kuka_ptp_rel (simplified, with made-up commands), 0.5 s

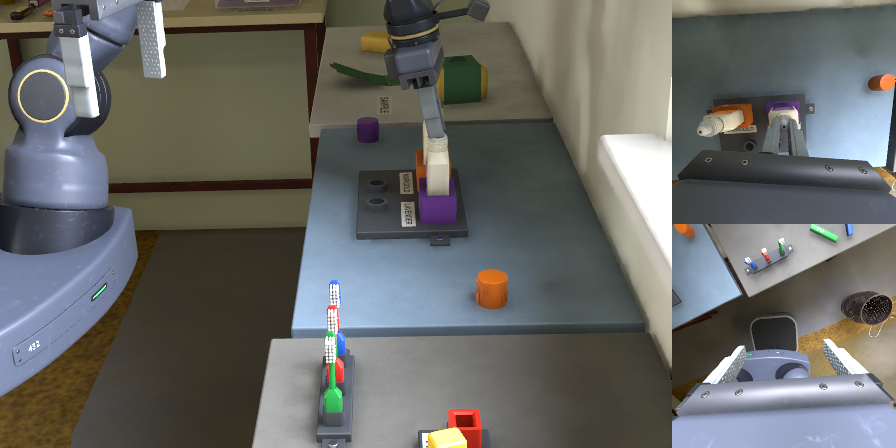R joints -18 10 17 83 -20 99 34, 374 -129 341, 0 0 -100, 0 -100 0, 110. L joints 12 25 0 83 -23 57 6, 533 367 142, 20 4 -98, 18 -98 0, 11. Torso joints 488. Camera 906 -938 625, -34 84 -42, 93 35 -4

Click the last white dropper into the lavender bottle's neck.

R: PTP_REL {A1 0.02, A2 -0.17, A3 0.00, A4 0.11, A5 0.04, A6 -0.01, A7 -0.03}
L: PTP_REL {A1 -0.62, A2 -1.01, A3 0.18, A4 -1.11, A5 0.23, A6 2.21, A7 -0.12}
L: GRIP(0.0)
